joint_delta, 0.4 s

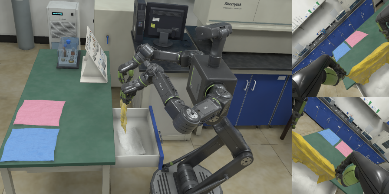R joints 80 29 -58 115 53 -104 63, 483 -77 1054, 6 1 -100, 99 11 6, 0, tips 16 33 124, 23 45 124, 7 46 125, -10 43 56, -22 42 51. L joints 100 46 -77 117 68 -87 63, 485 140 1079, 8 -1 -100, -99 12 -8, 0, tips 14 -41 124, 26 -46 124, 7 -47 126, -10 -43 56, -22 -42 51. Torso joints 382. Base. Camera 626 1366 1918, -16 -82 -55, -99 13 9

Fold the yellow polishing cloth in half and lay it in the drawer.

R500500500499500500499500t502522492i497492496m497491494r500500500l501500500 L500500500499500500499500t505471486i493513494m497514491r500500500l500500500
